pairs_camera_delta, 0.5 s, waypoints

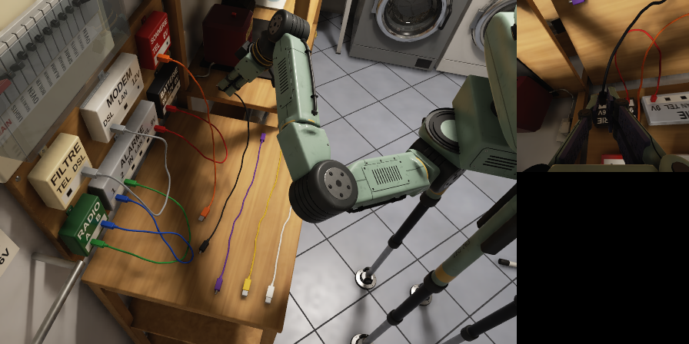R -75 -229 993, -56 29 77, -43 70 -57, 12. Base. Camera 873, 6 -61 -79

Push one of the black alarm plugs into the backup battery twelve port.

position x=-87 y=+7 z=+34 rotation rx=+0.8 ry=-7.4 rz=-9.9 grip=-12
